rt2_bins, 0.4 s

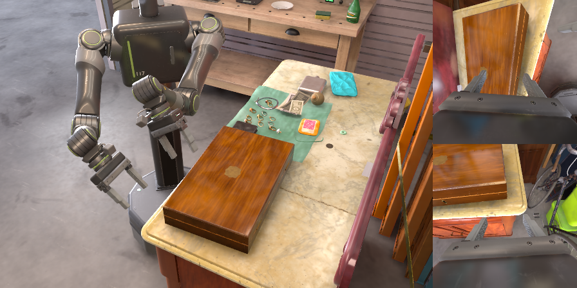R 754 -116 1065, 44 59 -68, 80 -60 0, 79. L 679 41 1142, 43 39 -82, -48 -67 -57, 82. Camera 1597 -12 1912, -76 13 -63, 18 98 -2

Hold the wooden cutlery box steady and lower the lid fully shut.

0 127 128 129 128 128 128 71 130 127 128 128 128 128 66
